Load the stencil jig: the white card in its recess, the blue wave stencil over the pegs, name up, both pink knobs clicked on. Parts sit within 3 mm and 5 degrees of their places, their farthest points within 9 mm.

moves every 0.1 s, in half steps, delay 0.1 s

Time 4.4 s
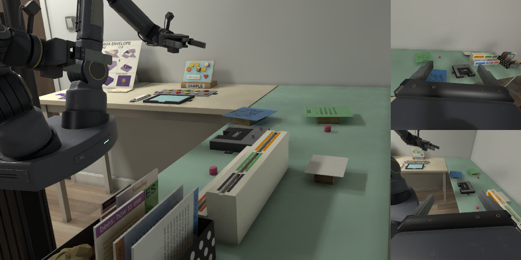C517 R441521471562531572579482441110e357457471 L496524604568517429429490430110e412460611

hold
B504497504
B513489515
R501500497 L501500497 B526478530
B536470542
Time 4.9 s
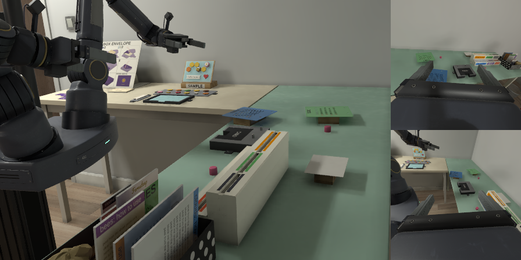C517 R447521469559531575581481444110e364457464 L496524604571517432433490427110e413460607

B541467547
B541467546
B537470542
B525479530
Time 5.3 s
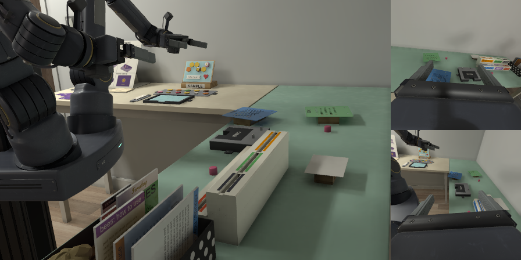C517 R469521460548531582588482456110e387457446 L500524601580517442443490419110e416460594

B512490514
hold
hold
R500500500
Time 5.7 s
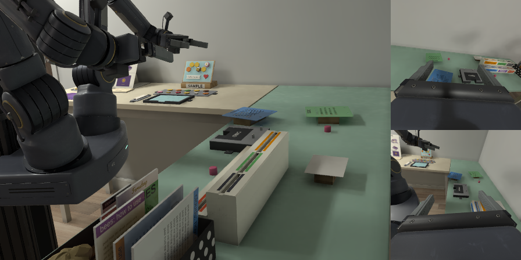C517 R473521460546531583589482458110e391457443 L500524602581517444445490417110e417460591

hold
L501498497
hold
hold
hold
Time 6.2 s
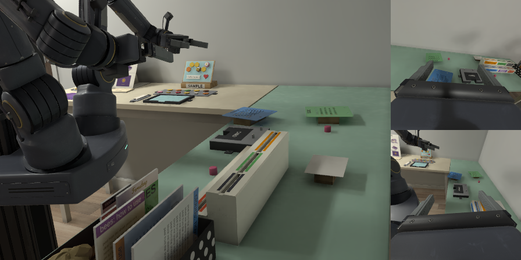C517 R473521460546531583589482458110e391457443 L501524601581517444445490417110e417460591

L508504483498502504460
L522512463494504509460
L536520437489506516460
L546526419485506521500
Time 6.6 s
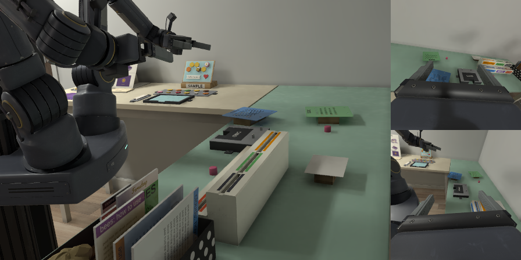C517 R473521460546531583589482458110e391457443 L504526596579519442444485419110e418460592

L552528409483508522500
L553530408483508522466
L553530408484508524500
L553528411484508524500
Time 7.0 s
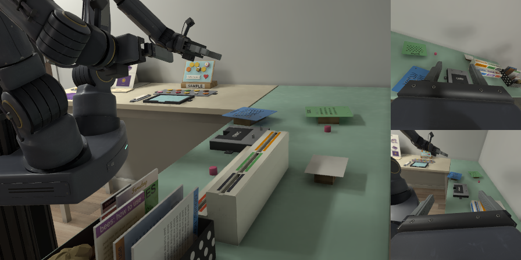C517 R473521460546531583589482458110e391457443 L517533575571524434443464426062e424463597

L553528411484508524500
L553528411483508522500
L552528409485506521500
L553528411485506521500
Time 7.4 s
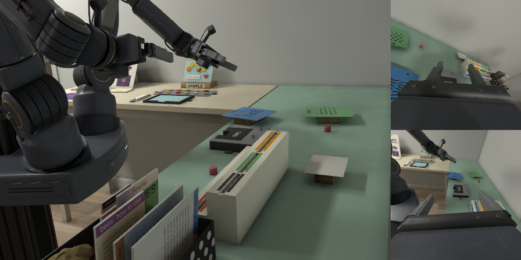C517 R473521460546531583589482458110e391457443 L528539556563527427447446434062e436468603

L553528411484508524500
L553528411484508524500
L553526411483508522500
L553526411483508522500
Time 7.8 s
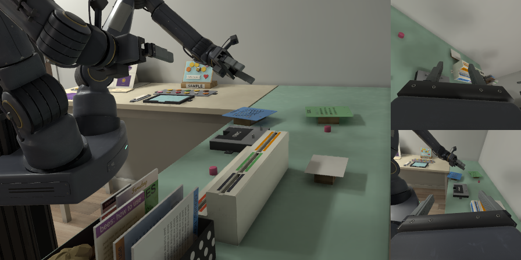C517 R473521460546531583589482458110e391457443 L539545539554528421453432443062e449475604

L553526411483508522500
L551526412483506522500
L552526409483508522500
L554526410484508524500
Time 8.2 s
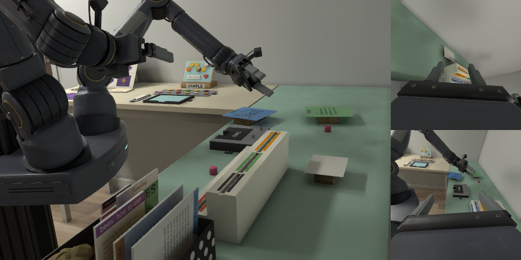C517 R473521460546531583589482458110e391457443 L551551518544525414463417457062e471488597

L554526410484508524500
L554526410483506522500
L553526411483506522500
L554526412483508522500
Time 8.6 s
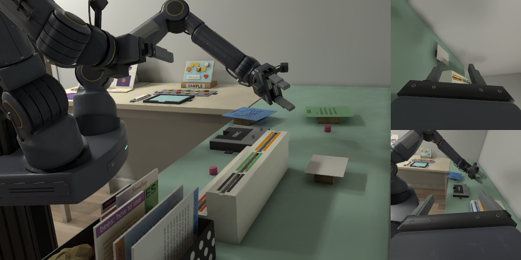C517 R473521460546531583589482458110e391457443 L562557501536522409475409468062e483497588

L552524413483508522500
L551524419485506521500
L540518435489504516500
L528512454490504511500
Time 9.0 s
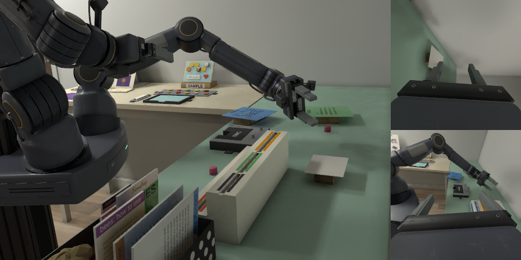C517 R473521460546531583589482458110e391457443 L573562483527517405488403480062e494513571

L513504480
L504500495498500501500
hold
hold
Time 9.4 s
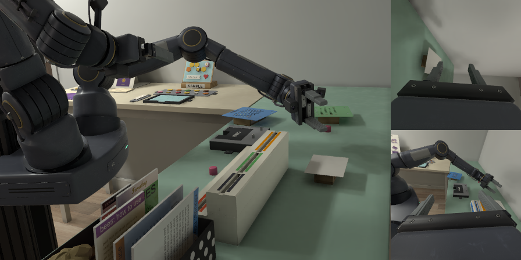C517 R473521460546531583589482458110e391457443 L576563478525515404492402483062e497520563

hold
hold
L498498504
hold
L497496502
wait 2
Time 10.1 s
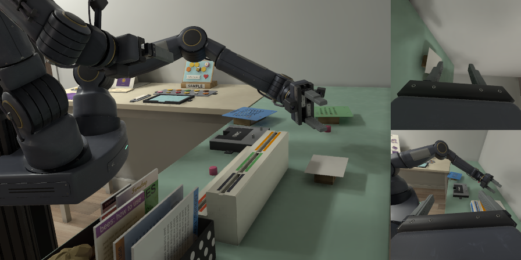C517 R473521460546531583589482458110e391457443 L576563479525515404492402483062e497520564

hold
L500518500
L499538498
L500558496
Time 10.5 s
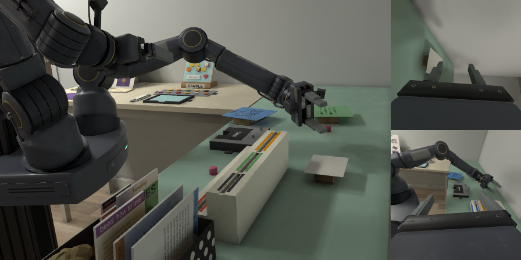C517 R473521460546531583589482458110e391457443 L576567478525515404491402483062e497523563

L500564493
L502560485
L503548479
L505528471
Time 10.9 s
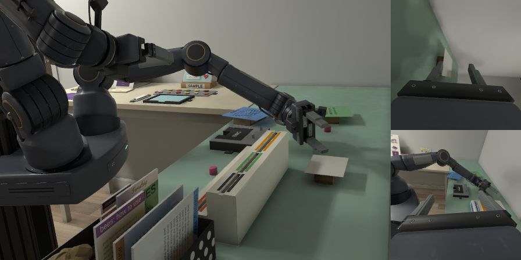C517 R473521460546531583589482458110e391457443 L576578476525515404491402483062e498531561

L507512465
L508504464
L506504468
L503502482
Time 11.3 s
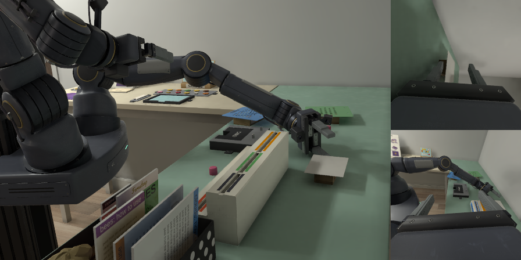C517 R473521460546531583589482458110e391457443 L578582469525515404491402483062e498539553

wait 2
L498498504500500500460
L498498501500500500460
L498498501500500500460
hold
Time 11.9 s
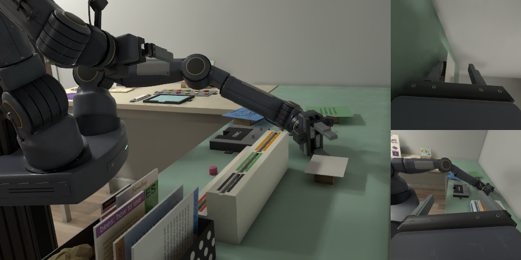C517 R473521460546531583589482458110e391457443 L579582467525515404492402483062e498541551

hold
L497498502500500500460
L498498501500500500464
hold
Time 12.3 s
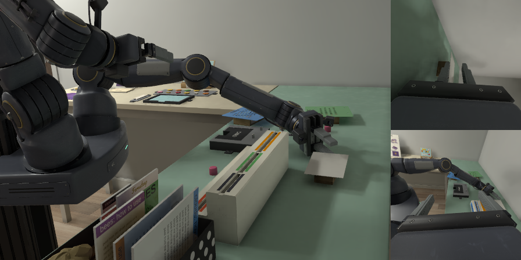C517 R473521460546531583589482458110e391457443 L579582467525515404492402483022e498541551

hold
hold
hold
hold
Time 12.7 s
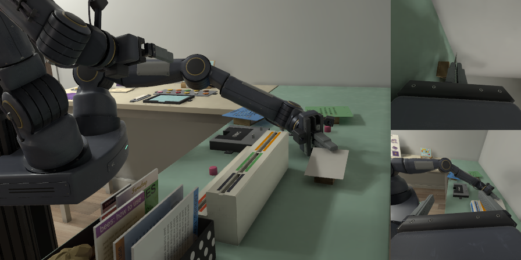C517 R473521460546531583589482458110e391457443 L579582467525515404492402483001e498541551

hold
hold
R510506508494504499460 L497478502
R523512518486508497460 L497458502
R540520530477512493460 L499440503
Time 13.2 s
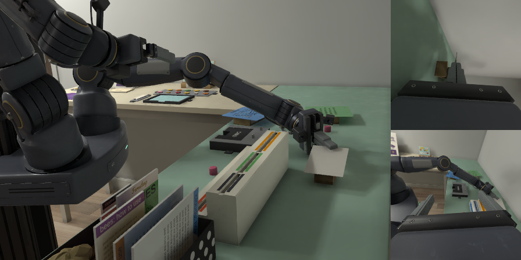C517 R476523461548534581587479456110e390457444 L579578467525515404492402483001e498537552

R551528537471516492500 L497436502
R560532540469518491500 L494430509
R560532540466518491460 L488434519499500503500
R562532539465520489460 L480444536499502506500
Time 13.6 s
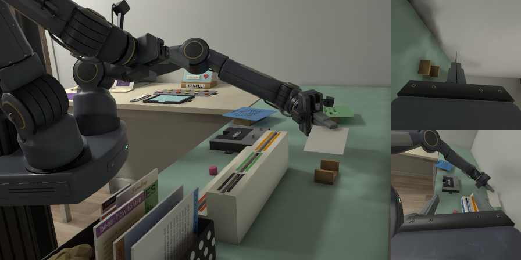C517 R486528468558545568582466453077e389458443 L578566468525515404492402483001e498529554

R562530539466520491460 L474460549499502510500
R560530540466520491472 L469474560499502510500
R558528540468520490500 L469484560499504510500
R543522532473516491500 L472490550498504508500
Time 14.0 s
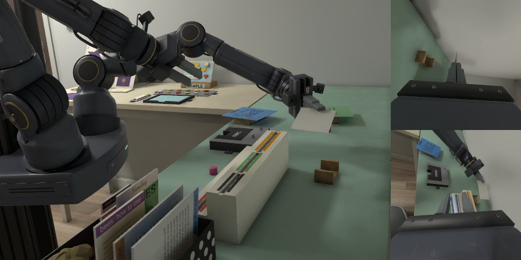C517 R499535476569555547572449453027e394458438 L573559479523516404498401483001e496516564

R529520524479512497500 L478492537500502507500
R524512520483512496500 L480492532499502506500
R528508523483512492500 L481492533499502506500
R536512532479514489500e590510486 L477492543500502507500
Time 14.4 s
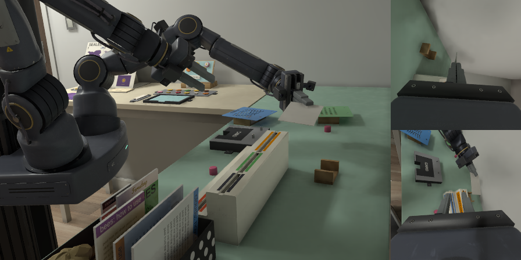C517 R507539482576558530565438455027e409459430 L568557488521516403503401484001e493510572

R543518542472518489500 L471490556499502510500
R543520546470522490500 L467490565499502510500
R540518546470524490500 L466490563499504510500
R536514546471524487500 L465488562500504512500
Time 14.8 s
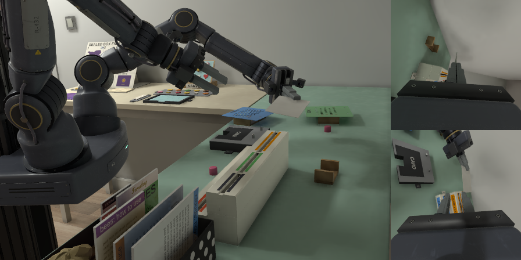C517 R517543491583556507554426460027e435464433 L562556500518517403510402485001e489504581

R533512550470526486500 L465488562500504512500
R529510550473526486500 L467488561499504510500
R528510553473526486500 L467488561497504511500
R525506551473526486500 L472490553499502510500
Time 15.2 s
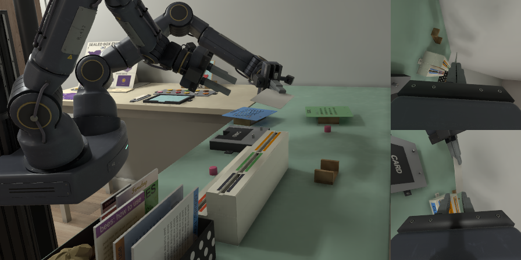C517 R523546503586547481540414469027e458471453 L555553513514518403518403485001e484499588

R523506552473526486500 L476492541500502507500
R520506551474524485500 L484494519
R520506551474524485500
R515504540479518489500
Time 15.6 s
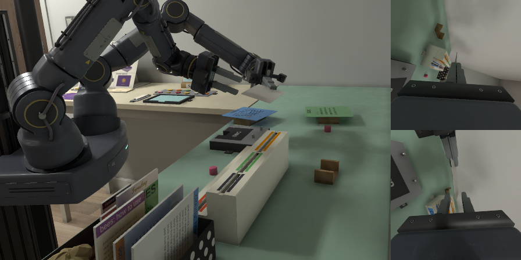C517 R528547513585534460527406479027e466479472 L552553519513518403521403485001e481497591

R510502527486512492500
R505500511492506495500 L498498497
hold
R499498498
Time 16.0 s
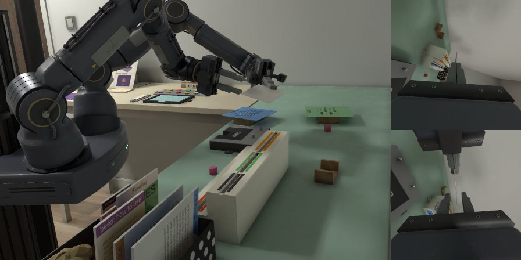C517 R530548518583526450522403486027e468486486 L552553519513518402521403485001e482497591

R497498499502500499500
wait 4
R498498497 L498498497
R497496495 L499498494
hold
hold
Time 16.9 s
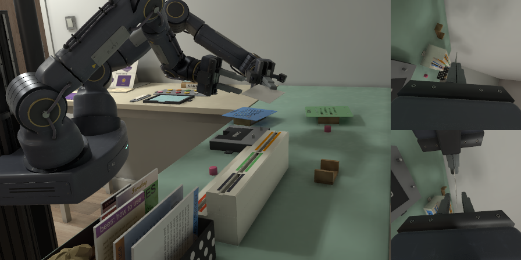C517 R530548518583526450521403485027e468486485 L552553518513518402521403485001e482497591

L497498499
hold
R504502495
R514504489
R522506482
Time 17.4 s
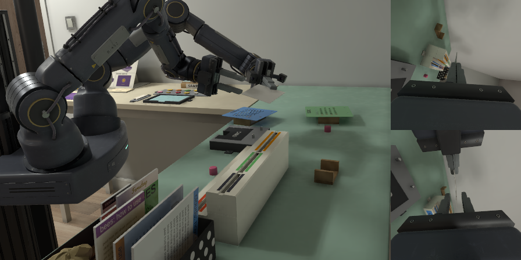C517 R531548517583526450521403485027e469486485 L552553518513518402521403485001e482497591

R525506480
R525508480501502497500
R522508482
R517504485
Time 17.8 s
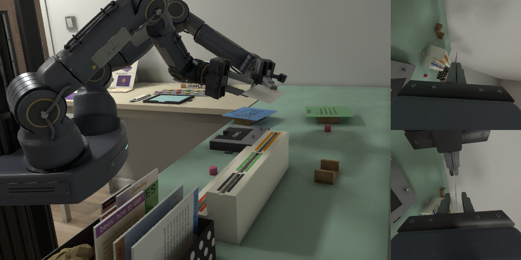C517 R536550514583525450520403485027e470487484 L552553518513518402521403485001e482497591

hold
hold
R497498499
R497500499500500500472
hold
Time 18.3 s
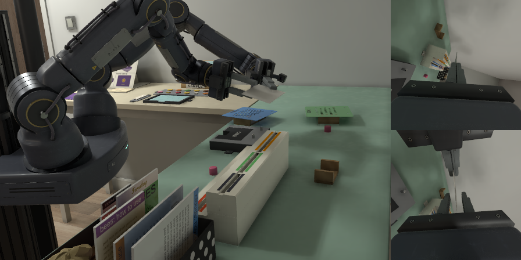C517 R538550512583525450520403485027e471488483 L552553518513518402521403485001e482497591

hold
hold
hold
hold
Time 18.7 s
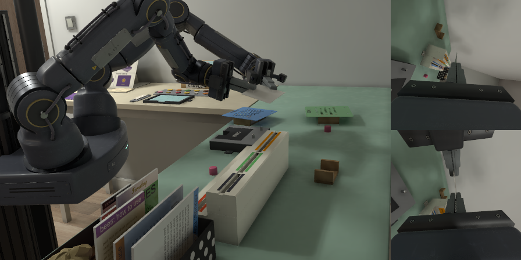C517 R538551512583525449520403485001e471488483 L552553518513518402521403485001e482497591

hold
hold
L499498498500500500526
hold
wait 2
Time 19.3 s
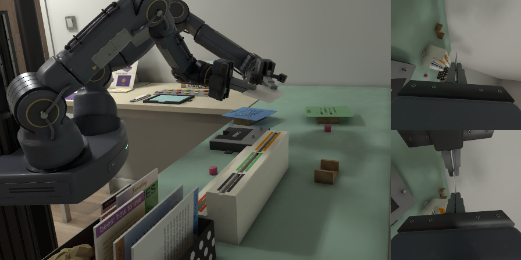C517 R538551512583525449520403485000e471488483 L552553518513518402521403485010e482497591

L496498498
hold
L495496508500500500529
L494494525
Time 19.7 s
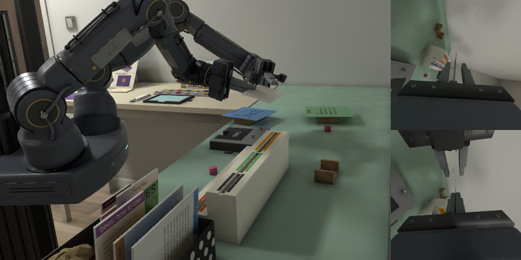C517 R538551512583525449520403485000e471488483 L552553518513518402521403485033e482497591

L491492546
L489490561500498500500
L484494576502494499500
L476504586502490496500
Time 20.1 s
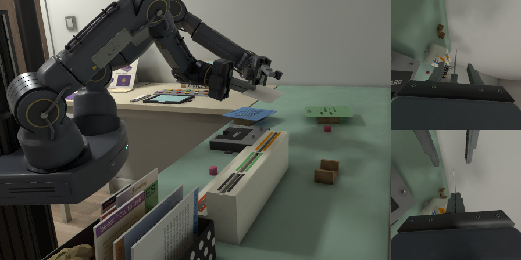C517 R538551512583525449520403485000e471488483 L550551529514518403522403486056e479496595

R493502504 L471512593502486496500
R482512516499498498500 L468516593502484496500
R469522529499496498500 L468518596504482495500
R458530538497496499500 L468518596504482495500
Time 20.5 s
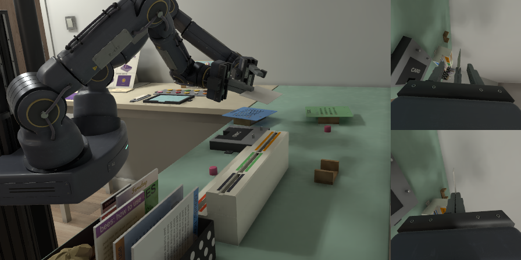C517 R536552515583524450520403486000e471489484 L545554549525519405520403486056e471492603

R454534543497496499500 L468518596504482495500
R454536543498494497500 L468518593502484496500
R455534542498494497500 L468518593502484496500
R454536543498496497500 L469516597504482495500
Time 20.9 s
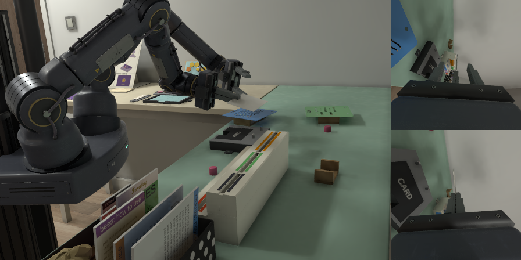C517 R527560524585522453519403488000e470493493 L538558569538520410519403486056e463490610

R452536544497496499500 L469516597503482493500
R452534544497494499500e477522557 L468518596503482493500
R457532541e473518555 L468518596504482495500
R465526534499496498500e480520543 L467516591502484496500
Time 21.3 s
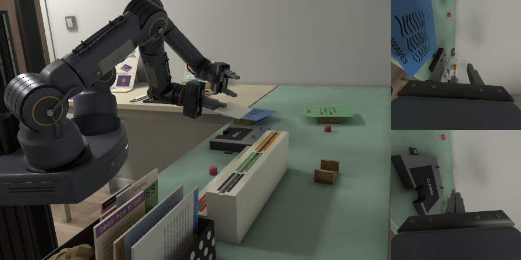C517 R516568535587520456518402491000e466499507 L531563593552521417517402486056e455491618

R475518520499498498500e491520527 L474514580502486496500
L480510559502488496500
R497500499 L488504533
R499498498 L493500511500498500500
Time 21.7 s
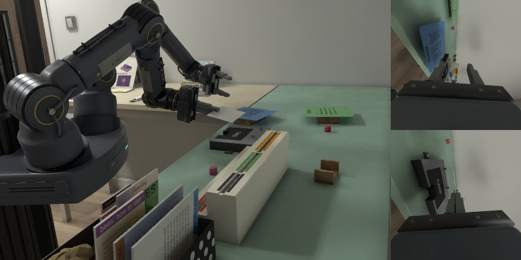C517 R513571537588519456517402492000e465501510 L526565606559520422516402486056e451493622

L497500502
hold
hold
R504512495
R510526494
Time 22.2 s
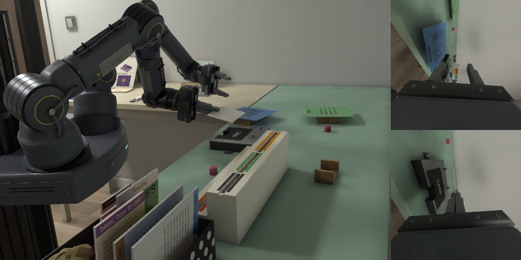C517 R513571538588519456517402491000e465502510 L526565607559520422516402487056e451493622

R515538490
R517544489
R514540492
R507532493
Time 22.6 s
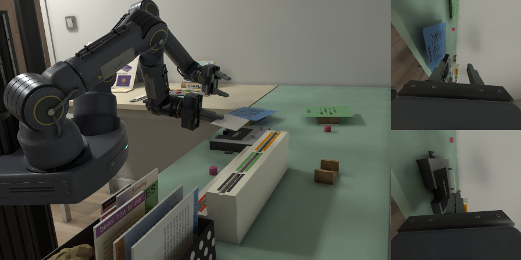C517 R516578536588519456517402492000e467507511 L526565607559520422516402487056e451493622

R501524494
R501518497500498500512
hold
hold
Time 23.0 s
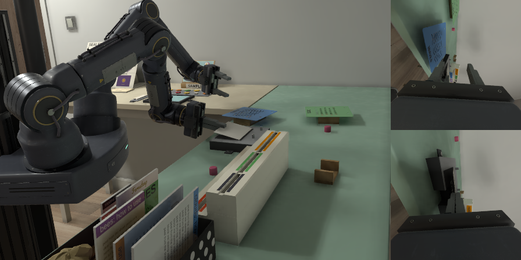C517 R518584536588519457518402492000e468511512 L526565606559520422516402487056e451493622

hold
hold
hold
R497498499500500500506
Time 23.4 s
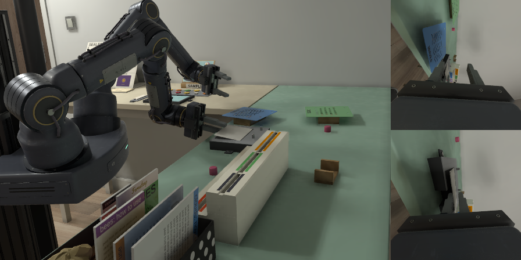C517 R518584536588519457518402492012e468511512 L526565606559520422516402487056e451493622

R500498500
R503500501500500500504
R504500500
R505498497500500500504
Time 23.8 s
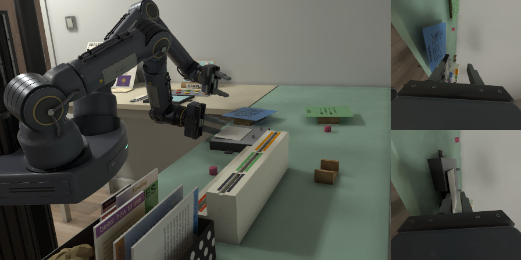C517 R518584536588520457518402492022e468511512 L526565606559520422516402487056e451493622

R504498495
R504498495502500499505
R502498496
R502498496500500500505
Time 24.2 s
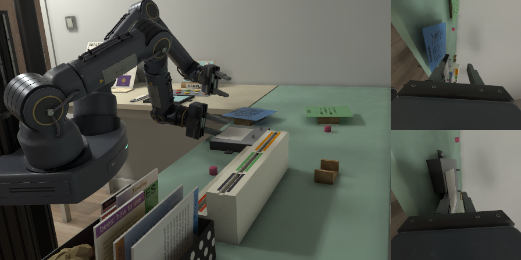C517 R519584535588520457518402491031e468512512 L526565606559520422516402487056e451493622

hold
R501498497500500500510
hold
hold
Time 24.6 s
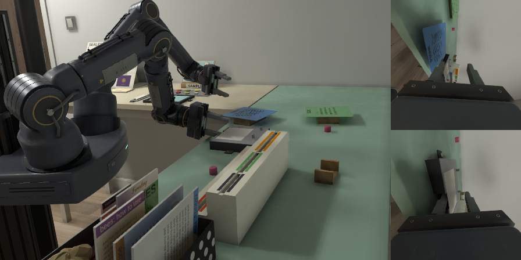C517 R520584535588520457518402491046e469511512 L526565606559520422516402487056e451493622

hold
R481498507 L500516496
R466496514 L501536494
R458488519 L501552494
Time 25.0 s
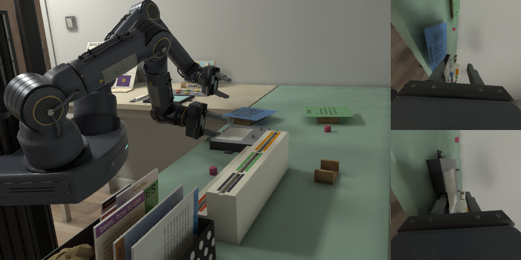C517 R517584537588520457518402491046e467511513 L527569606559520422516402487056e453496623

R461470517 L503562493
R472434508502502499500e467444504 L507558489
R483410492506504501500e468420482 L510548482
R491420466515506502500 L515528474
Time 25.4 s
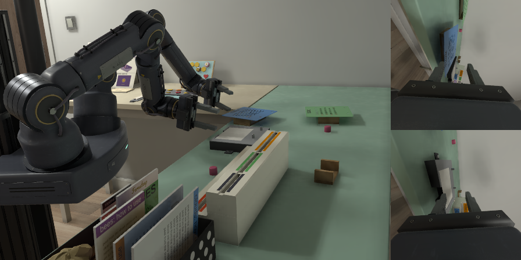C517 R511572539588520457518402490046e462501513 L528581604559520422516402487056e457504625

R495452442526510505500 L519514470
R497476443525510503500 L521506470
R497488457520508502500 L518504472
R498496478510504501500 L511502484
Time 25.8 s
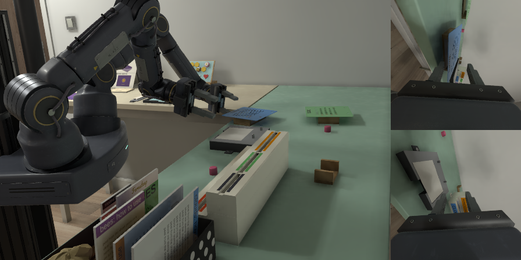C517 R511566529585529456519405474046e463492503 L532584599559520422516402487056e459506625

hold
hold
L497498499502500499460
L497498499502500499460
L496498498500500500460
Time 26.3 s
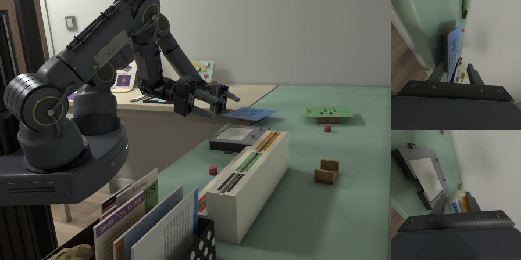C517 R511566527584531456519406471046e464490500 L533584598559521422516402486056e460506624

hold
L499496498500500500460
L499496498500500500464
L499498498
